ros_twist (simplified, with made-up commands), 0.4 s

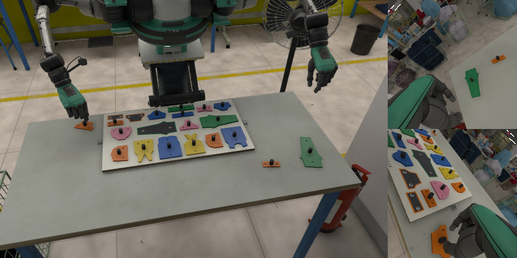R 317 -387 38, 0 -1 -100, 86 52 0, 12, tips 15 28 124, 15 66 125, 7 43 74, -10 40 66, -22 39 60. L 468 447 174, 0 0 -100, -100 -8 0, 12, tips 15 -27 125, 15 -66 126, 7 -43 74, -10 -40 66, -21 -39 59. Base. Camera 1261 -135 783, -72 14 -68, 19 98 0

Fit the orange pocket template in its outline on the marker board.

right_twist: {linear: {x: -0.009, y: -0.005, z: -0.062}, angular: {x: 0.00, y: 0.00, z: 0.00}}
right_gripper: {position: 0.002}
right_thumb: {thumb_x: 0.000, thumb_y: 0.017, thumb_z: 0.000}
right_index: {index_x: 0.005, index_y: -0.020, index_z: 0.001}
right_middle: {middle_x: 0.000, middle_y: 0.000, middle_z: 0.000}
right_ring: {ring_x: 0.000, ring_y: 0.000, ring_z: 0.000}
right_little: {little_x: 0.000, little_y: 0.000, little_z: 0.000}
left_twist: {linear: {x: 0.000, y: 0.000, z: 0.000}, angular: {x: 0.00, y: 0.00, z: 0.00}}
left_gripper: {position: 0.013}
left_thumb: {thumb_x: 0.000, thumb_y: 0.000, thumb_z: 0.000}
left_index: {index_x: 0.000, index_y: 0.000, index_z: 0.000}
left_middle: {middle_x: 0.000, middle_y: 0.000, middle_z: 0.000}
left_ring: {ring_x: 0.000, ring_y: 0.000, ring_z: 0.000}
left_little: {little_x: 0.000, little_y: 0.000, little_z: 0.000}
cmd_vel: {linear: {x: 0.000, y: 0.000}, angular: {z: 0.000}}
